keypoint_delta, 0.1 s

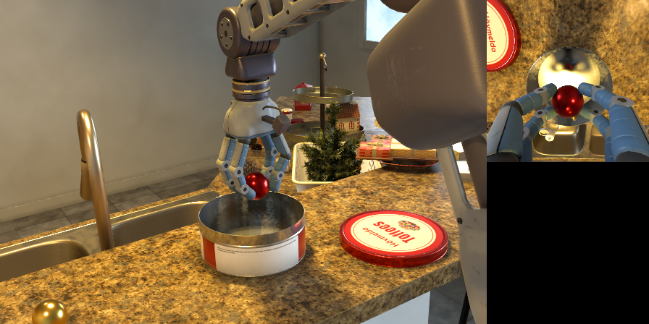R 2 348 847, 0 100 1, -83 0 -56, 30, tips 19 -23 146, 18 23 146, -18 23 146, -18 -23 146. Camera 477, -2 34 94, 100 5 0

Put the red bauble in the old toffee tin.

R498514502488499491513499508t500508497i500488496m500488497r500512496
